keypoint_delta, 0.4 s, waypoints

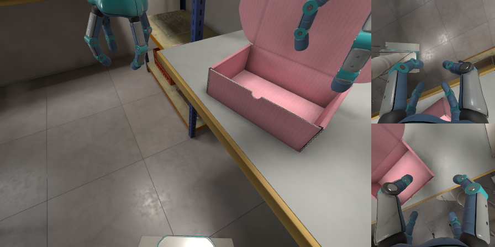R 193 96 182, 21 98 0, -66 14 -74, 102, tips 0 -58 123, 57 0 124, 0 57 123, -58 0 123. L -116 168 304, -20 98 -1, -71 -14 69, 54, tips 0 34 123, 34 0 123, 0 -33 123, -34 0 123. Base. Head 1 51. Camera 1090, 0 78 63, 100 0 0

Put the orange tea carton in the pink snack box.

R501500500497501497503499503t500501500i500500500r500500500 L500500501497499502504500495t500500500i500500500m500500501r500500500 B499506435
